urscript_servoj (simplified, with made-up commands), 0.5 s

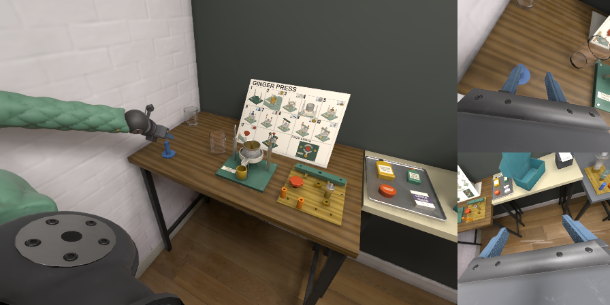R joints -19 63 65 137 -90 90 16, 464 -549 418, 74 20 -65, 21 -98 -6, 110. L joints 54 109 -77 114 -130 29 57, 558 813 124, 67 25 -69, 36 -93 0, 48. Torso joints 724. Base. Head 41 35. Camera 121 59 614, 62 53 -58, 65 -76 0
right: servoj([-0.3305, 1.0911, 1.1381, 2.3890, -1.5658, 1.5659, 0.2779])
right: rq_move(0)
left: servoj([0.9346, 1.9044, -1.3512, 1.9832, -2.2673, 0.4975, 0.9967])
left: rq_move(144)
set_torso([0.724])
set_base([0.000, 0.000, 0.0000])
set_head([0.7112, 0.6114])

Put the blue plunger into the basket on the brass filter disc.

left: servoj([0.9474, 1.8709, -1.4056, 1.9105, -2.3316, 0.4736, 1.0660])
